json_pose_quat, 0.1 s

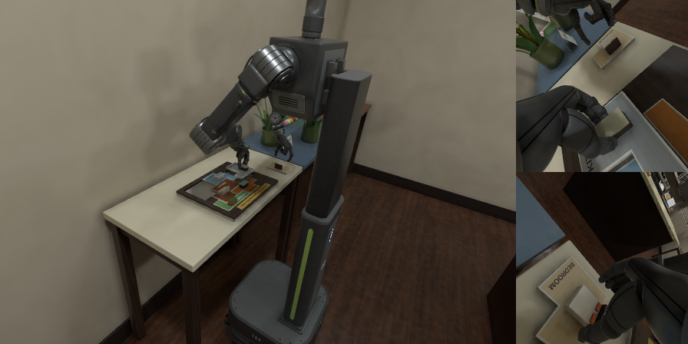R 229 -304 64, 8 21 -97, -100 1 -8, 66, tips 12 0 104, 20 78 105, 5 79 105, -8 34 55, -18 32 50. L 332 -75 69, -1 15 -99, -1 99 15, 19, tips 13 -22 104, 20 -54 105, 5 -54 105, -8 -35 47, -18 -35 43. Base. Camera -329 949 712, 43 -77 -48, -85 -52 8
{"right": {"position": [0.229, -0.304, 0.064], "rotation": [0.105, -0.704, 0.701, 0.046], "gripper": 0.066, "thumb": [0.012, 0.000, 0.104], "index": [0.020, 0.078, 0.105], "middle": [0.005, 0.079, 0.105], "ring": [-0.008, 0.034, 0.055], "little": [-0.018, 0.032, 0.050]}, "left": {"position": [0.332, -0.075, 0.069], "rotation": [0.002, 0.005, -0.997, -0.074], "gripper": 0.019, "thumb": [0.013, -0.022, 0.104], "index": [0.020, -0.054, 0.105], "middle": [0.005, -0.054, 0.105], "ring": [-0.008, -0.035, 0.047], "little": [-0.018, -0.035, 0.043]}, "base": [0.000, 0.000, 0.000]}

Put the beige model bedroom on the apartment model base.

{"right": {"position": [0.227, -0.303, 0.045], "gripper": 0.056, "thumb": [0.013, 0.005, 0.104], "index": [0.020, 0.074, 0.105], "middle": [0.005, 0.074, 0.105], "little": [-0.018, 0.033, 0.049]}, "left": {"position": [0.334, -0.074, 0.062], "rotation": [0.002, 0.005, -0.999, -0.053], "gripper": 0.004, "thumb": [0.015, -0.040, 0.099], "index": [0.019, -0.044, 0.102], "middle": [0.005, -0.045, 0.102], "ring": [-0.009, -0.035, 0.047]}}
